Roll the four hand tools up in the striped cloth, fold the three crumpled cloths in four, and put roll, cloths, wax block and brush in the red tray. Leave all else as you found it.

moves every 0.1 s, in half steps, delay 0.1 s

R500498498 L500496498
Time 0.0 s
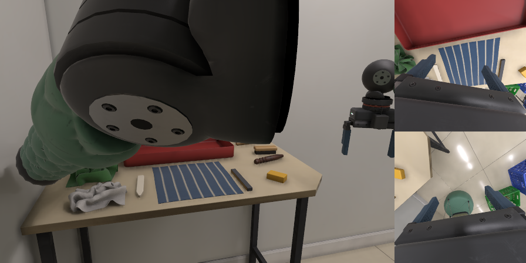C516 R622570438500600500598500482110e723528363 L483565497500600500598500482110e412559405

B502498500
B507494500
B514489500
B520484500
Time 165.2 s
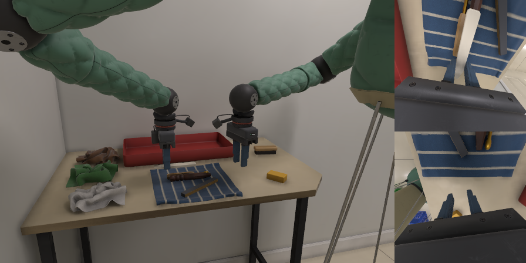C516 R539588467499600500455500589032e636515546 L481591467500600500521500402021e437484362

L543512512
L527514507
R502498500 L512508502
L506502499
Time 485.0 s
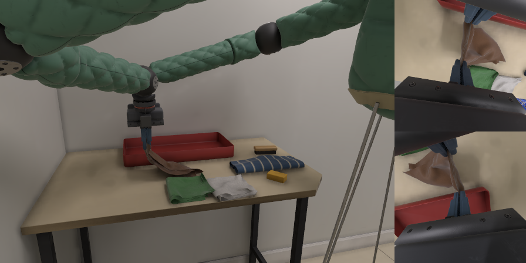C516 R456575493503599488402500479003e574486528 L460575471499600507598500521003e438490346

hold
R504484501 L504482501
R504466501 L504466499
R506446501 L506448499
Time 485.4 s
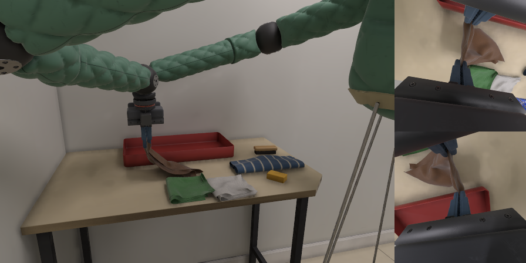C516 R456573493502599488402500479003e574485528 L460573471498600507598500521003e438489346

R506434499 L508434499
R506430499e490470500 L508430499
R506430501e490468500 L506430499
R506432499500504500500e492474501 L502432498500504500500
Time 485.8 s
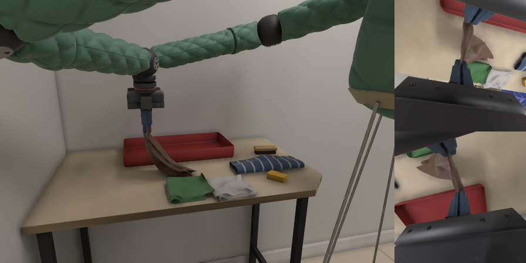C516 R457558493502599488402500479003e576476532 L461558471498600507598500521003e436483345

R502434498500508500500e490476498 L499434496500508500500
R501438496500510500500e489478496 L491438494498510500500
R499438496500514500500 L487440494498512500500
R499440494500514500500 L487438494500514500500
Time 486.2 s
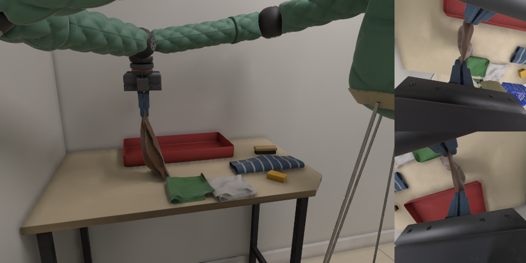C516 R456545492501599488401500487003e577470535 L459545470499600506599500513003e435478343

R499442492500516500500 L487442492500516500500
R501452484500520500500 L489452484500520500500e497478493
R505464474500522500500 L488464477500524500500e497476483
R509478461500528500500 L488478467500528500500e500486476
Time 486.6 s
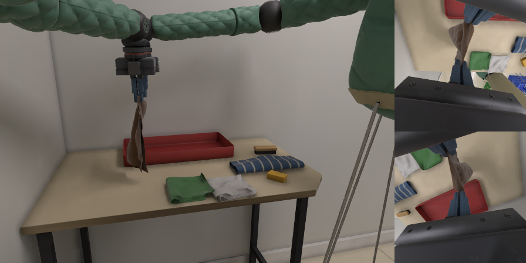C516 R456535489500599487400500502002e577465535 L456535467500600507600500498003e434472338

R510488453500532500500 L487488459500532500500
R512494447500534500500 L487494457500534500500
R512494447500534500500e480506484 L487494457500534500500
R512492447500534500500e480502484 L487492459500534500500
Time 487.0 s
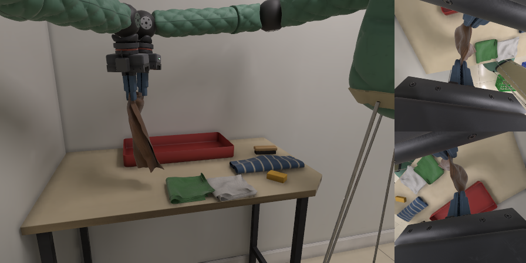C516 R458533478496599488404500527003e576464535 L452533458502600507596500473003e435469329

R512492447500534500500e480500484 L487492459500534500500
R511494451498534500500 L487492459500534500500
R511492451498534500500 L487492459500534500500
R513492450500532500500 L489494457500534500500
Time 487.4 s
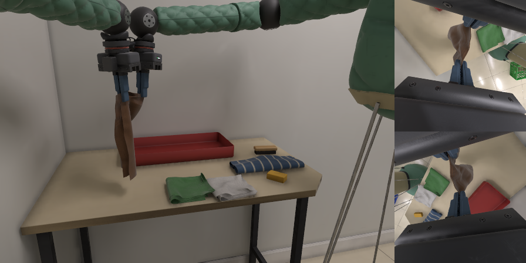C516 R459532467494599489414500551003e574464534 L448532448504600506586500449003e437467319

R514494448500532500500 L489494457500534500500
R512494445500532500500 L491494458500532502500
R512496443500532500500 L494494456498530502500
R515498440500530500500e472504475 L500498455498528500500
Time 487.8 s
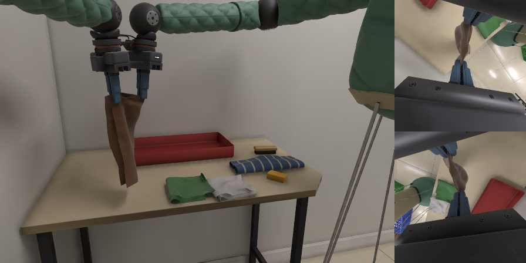C516 R462532454491599491429500571003e571464531 L446532439505600505571500429003e439465310

R515500438500526500500 L504500456500526500500
R516500436500526500500 L506500454500526500500
R517502438500526500500 L506500454500526500500
R518502436500526500500 L506500454500526500500
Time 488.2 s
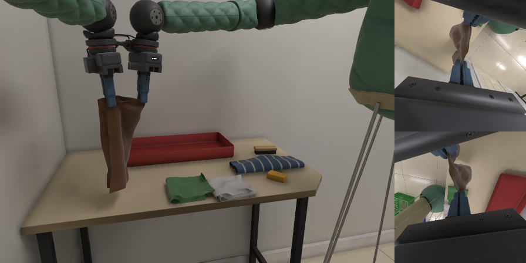C516 R464533441490599493445500584003e566464526 L446533429506600504555500416003e442462301

R515502438500526500500 L506500454500526500500
R515500438500526500500e470510466 L506500456500526500500
R515500438500526500500e468508464 L506500456500526500500
R517500438500526500500e470512464 L504500454500528500500
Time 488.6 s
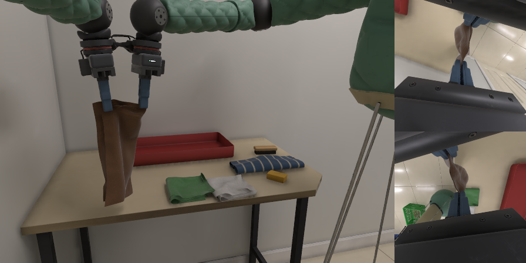C516 R467533427489599496463500593003e561465520 L447533419507600503537500407003e446459292

R517502438500526500500e468512462 L506502456500526500500
R514504448500522500500 L505504460500520500500
R512508457500514500500 L506508469500514500500
R509512471498508500500 L506510477498508500500
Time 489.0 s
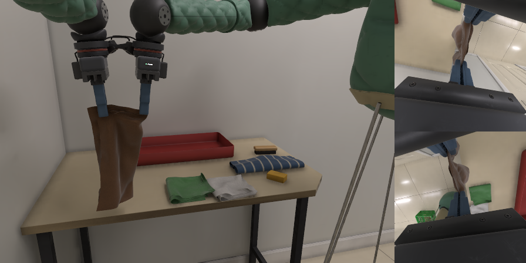C516 R470535415488599498478500598003e556467514 L448535410507600502522500402003e450457285

R507514481 L507514483
R507516485500500500500 L505516485
R507514485 L505514485
R506512487 L507510485
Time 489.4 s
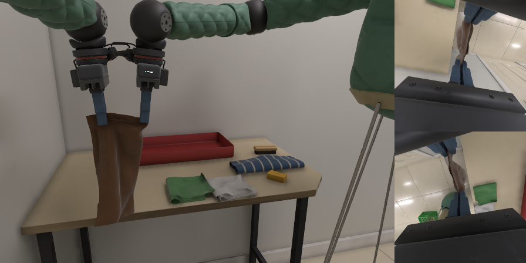C516 R470539411488599497479500598003e554470512 L448539406507600501521499402003e451457283

R506508491 L506506489
R505502495
hold
hold
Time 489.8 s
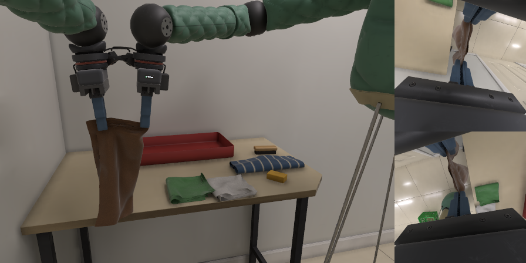C516 R471540410488599497479500598003e554471511 L449540405507600501521499402003e452457282

L502496500
hold
hold
hold
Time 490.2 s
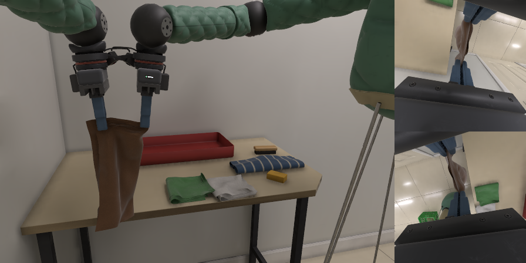C516 R471540410488599497479500598003e554471511 L449540405507600501521499402003e452457282

hold
hold
hold
hold
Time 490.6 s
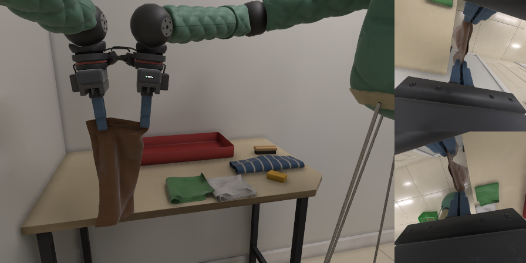C516 R471540410488599497479500598003e554471511 L449540405507600501521499402003e452457282

hold
hold
hold
hold
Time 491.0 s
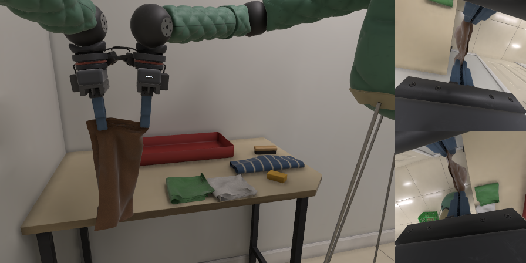C516 R471540410488599497479500598003e554471511 L449540405507600501521499402003e452457282

hold
hold
hold
hold
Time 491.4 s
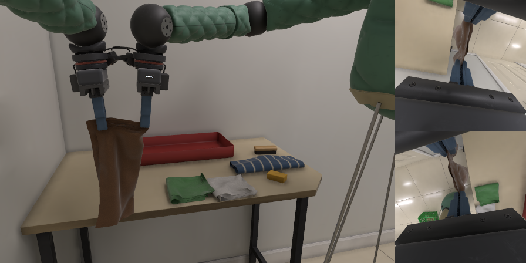C516 R471540410488599497479500598003e554471511 L449540405507600501521499402003e452457282

hold
hold
hold
hold
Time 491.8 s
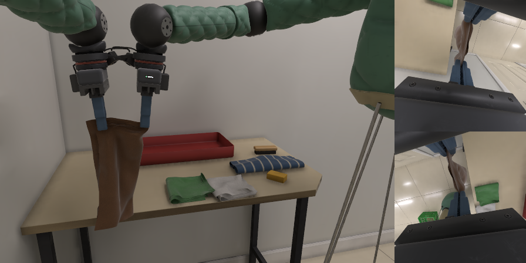C516 R471540410488599497479500598003e554471511 L449540405507600501521499402003e452457282

hold
hold
hold
hold
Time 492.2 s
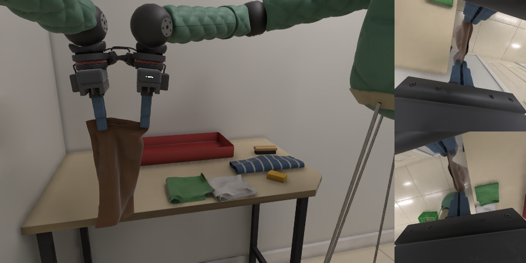C516 R471540410488599497479500598003e554471511 L449540405507600501521499402003e452457282

hold
hold
hold
hold
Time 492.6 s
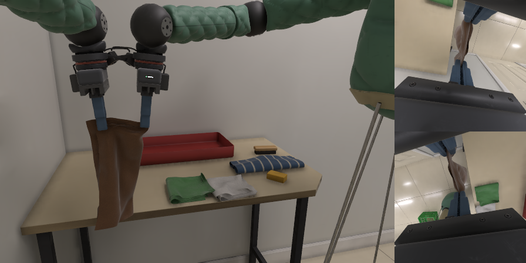C516 R471540410488599497479500598003e554471511 L449540405507600501521499402003e452457282

hold
hold
hold
hold
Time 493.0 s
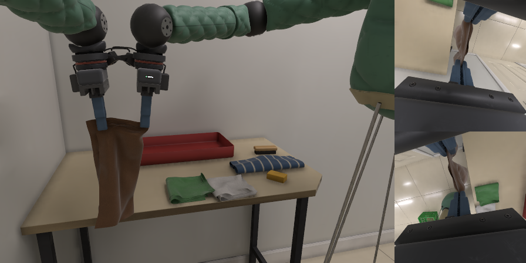C516 R471540410488599497479500598003e554471511 L449540405507600501521499402003e452457282

R505500495 L505500497
R506506491 L505504493
R506510487 L504508487
R507514485 L505512485
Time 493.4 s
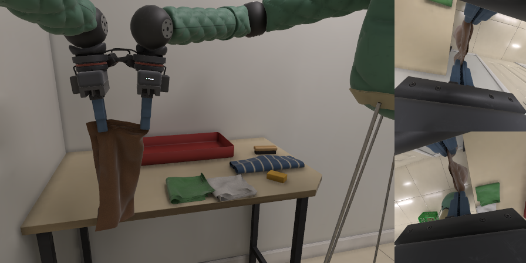C516 R471542408488599497479500598003e553472510 L449542404507600501521499402003e452456281

R506518487 L506518487
R506526491 L506526489
R505532497 L503532494
R504536499 L502536498
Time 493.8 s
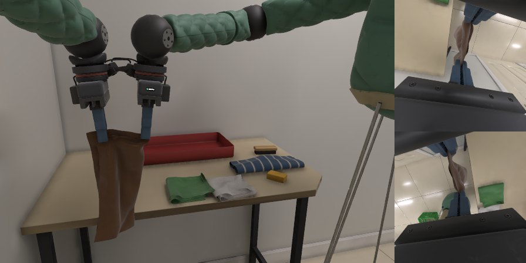C516 R471547406488599497479500598003e553474509 L449547401507600501521499402003e453457280

R504540501e496522487 L502540500
R504540501 L502538500
R504540501 L504538499
R504538499 L504538499
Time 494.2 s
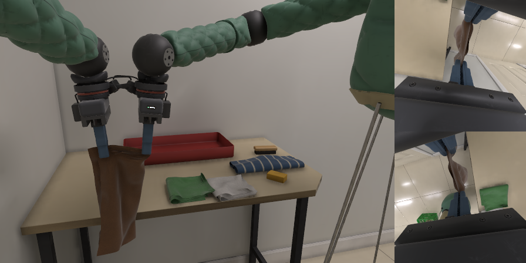C516 R471557406488599497479500598003e553480507 L449558401507600501521499402003e452460282

R504538501 L502538502
R501536504 L501536506e488514520
R500534510 L501534508e488514524
R502536513 L500532512e488518524
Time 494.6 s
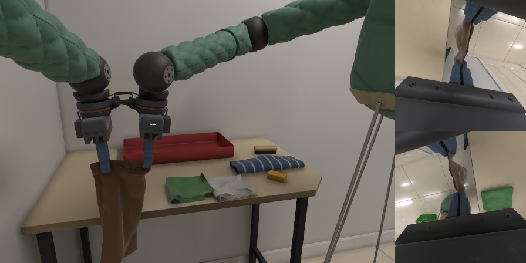C516 R471566407488599497479500598003e554485506 L449566402507600501521499402003e450462286

R502534513 L500532512e487520526
R502532513 L502534511e487518528
R500532512 L500530512e489522526
R500532512 L500530512e489520525
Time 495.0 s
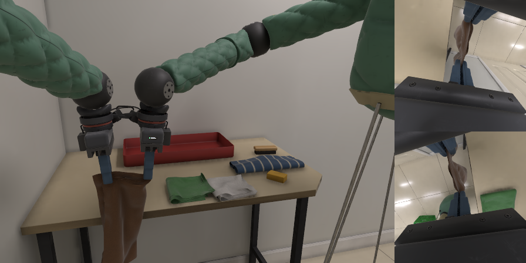C516 R471574410488599497479500598003e555489506 L448574405507600501521499402003e448466290

R501530514 L499528516
R498524520 L498524522
R497520528 L497520526
R499516530 L496514532
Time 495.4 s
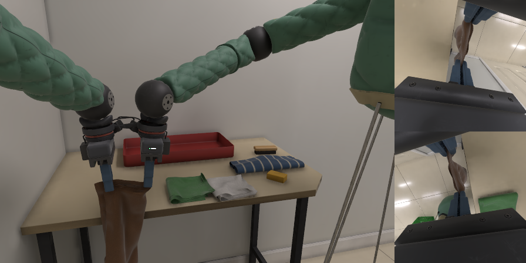C516 R470581415488599497479500598003e557492507 L448581410508600501521499402003e446470296

R498514532e504504503 L496512534
R496512532 L496512532
R496512534 L494512531
R496514534 L496512534
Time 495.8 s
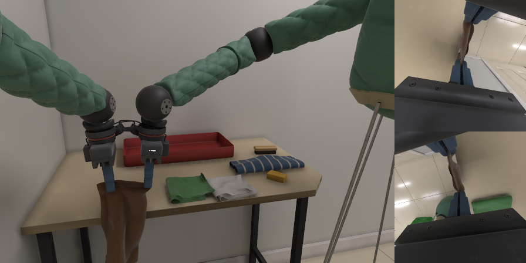C516 R468584422488599497479500598003e560492510 L446585417508600501521499402003e443474303

R496510532 L496508534
R496504532 L496504534
R496500536 L496500534
R496496536 L496496534
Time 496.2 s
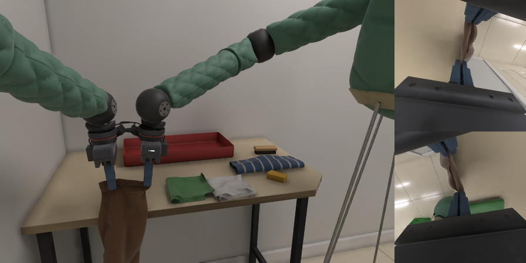C516 R466586430488599497479500598003e562493513 L444587425507600501521499402003e442478310

R496494534 L496494534
R496494534e501496504 L496494534502500502500
R496494534e501494504 L496494536
R496494534 L496494534
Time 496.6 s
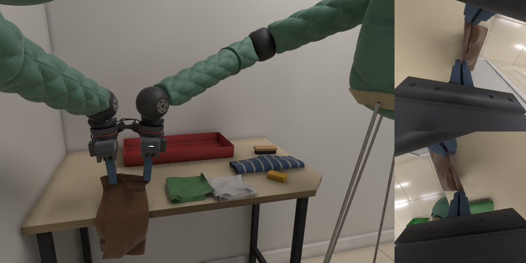C516 R465586437488599497479500598003e564491516 L443586433507600501521500402003e440480316

R496494536 L496492536
R496494536 L494492535e492510543
R496492534 L494490533e493508541
R496490532 L496490532e493508539
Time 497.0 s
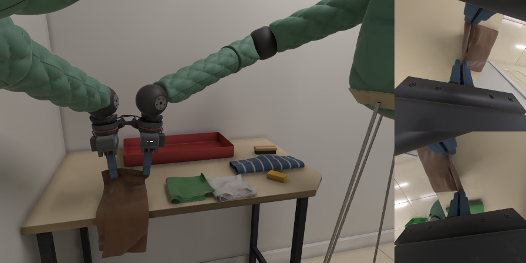C516 R463585445488599497479500598003e566490519 L441585441507600502521500402003e439481323

R498488532 L497488530e495512538
R497484530 L497482530e496510536
R497482530 L497482530
R497484530 L497482530
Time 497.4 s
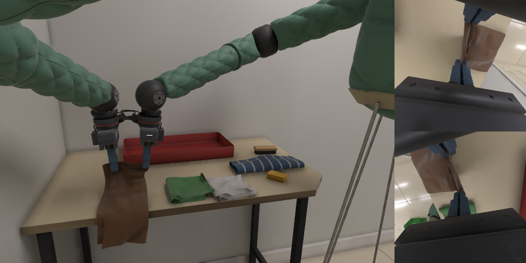C516 R462583451488599497479500598003e568488521 L440583446507600502521500402003e438482327

R496484532 L496482532
R497484530 L496482532
R496482532 L497482530
R497482530 L495484528
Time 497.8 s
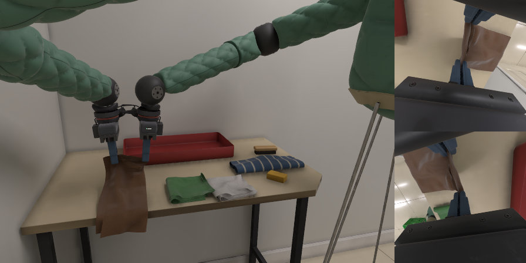C516 R460580458488599497479500598003e570487524 L438580453507600502521500402003e437482332

R498486522e496494497 L498486524
R501490514 L499488516
R503492509 L501492508
hold
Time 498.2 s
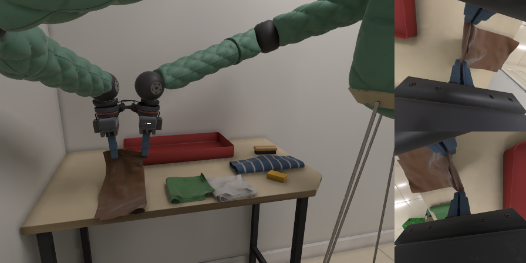C516 R460578463488599497479500598003e571484526 L437578458507600502521500402003e437482337

hold
L502496498
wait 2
R501498504 L501496504
R501496508 L501496508
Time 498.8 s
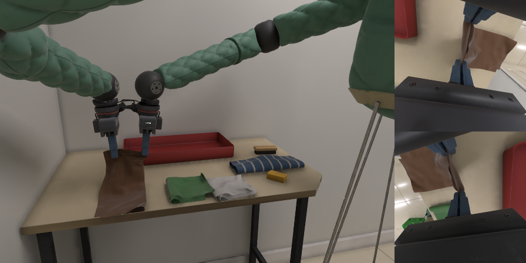C516 R459578463488599497479500598003e571484526 L437578459507600502521500402003e437482337

R500496512 L499494514
R499496518 L499494518
R498496520 L498494520
R498494520 L496494520
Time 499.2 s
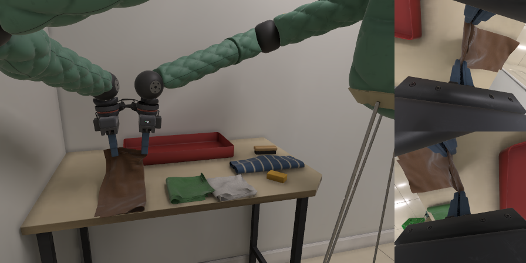C516 R458578467488599497479500598003e572484526 L436578462507600502521500402003e436483341

R498494520 L497494518
R497494518 L499494518
R498494514502500500500 L499494514
R501494508 L498494510502500500500
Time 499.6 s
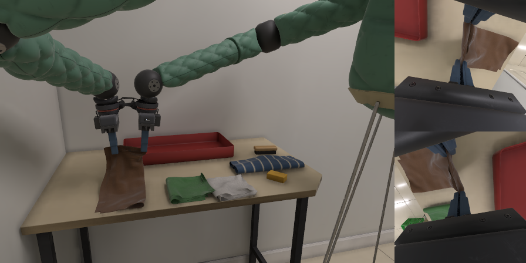C516 R457577471488599498479500598003e572484527 L435577466507600502521500402003e436484344

R502494498504500503500 L500492498504500501500
R504494489506500503500 L504492489506500501500
R504494478508502501500 L504494480508500501500
R505496474508502501500 L505496474508500501500
